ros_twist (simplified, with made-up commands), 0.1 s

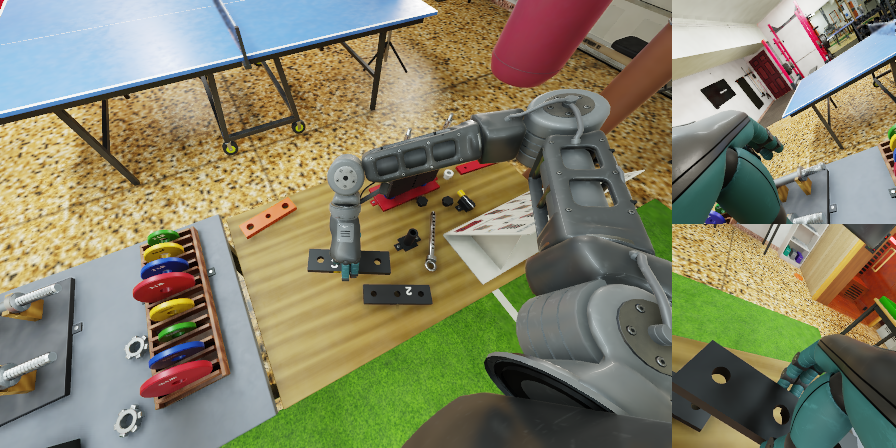R 344 -229 187, 0 1 -100, -68 73 0, 49, tips 15 14 125, 24 79 125, 6 79 125, -10 43 55. L 498 341 368, 39 -1 -92, -92 0 -39, 96, tips 15 12 123, 21 -106 124, 4 -106 125, -13 -107 122. Base. Head -45 60. Camera 207 -47 759, 35 -35 -87, -71 -71 0

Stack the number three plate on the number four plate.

right_twist: {linear: {x: 0.048, y: -0.193, z: 0.122}, angular: {x: 0.00, y: 0.00, z: 0.00}}
right_gripper: {position: 0.035}
right_thumb: {thumb_x: 0.000, thumb_y: 0.000, thumb_z: 0.000}
right_index: {index_x: 0.000, index_y: 0.000, index_z: 0.000}
right_middle: {middle_x: 0.000, middle_y: 0.000, middle_z: 0.000}
right_ring: {ring_x: 0.000, ring_y: 0.000, ring_z: 0.000}
left_twist: {linear: {x: 0.000, y: 0.000, z: 0.000}, angular: {x: 0.00, y: 0.00, z: 0.00}}
left_gripper: {position: 0.096}
left_thumb: {thumb_x: 0.000, thumb_y: 0.000, thumb_z: 0.000}
left_index: {index_x: 0.000, index_y: 0.000, index_z: 0.000}
left_middle: {middle_x: 0.000, middle_y: 0.000, middle_z: 0.000}
left_ring: {ring_x: 0.000, ring_y: 0.000, ring_z: 0.000}
cmd_vel: {linear: {x: 0.000, y: 0.000}, angular: {z: 0.00}}
head: {pan: 0.00, tilt: 0.00}
